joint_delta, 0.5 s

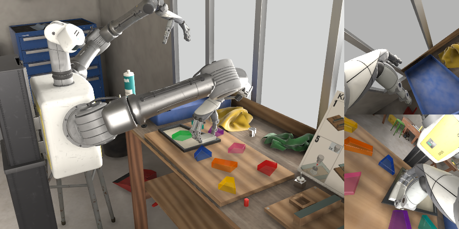R joints 102 37 -110 75 -39 92 38, 548 -80 44, 2 1 -100, -100 -8 -2, 52, tips 13 16 134, 26 85 135, 7 84 135, -11 47 60. L joints 81 76 -40 100 81 -93 41, 663 381 332, 0 0 -100, -100 0 0, 104, tips 9 10 133, 25 -112 135, 6 -113 135, -11 -113 131. Torso joints 530. Camera -117 -1180 688, 39 83 -39, 90 -44 -4

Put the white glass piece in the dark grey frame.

R499499500498500501498503t500499500i500501500m500502500r500500500
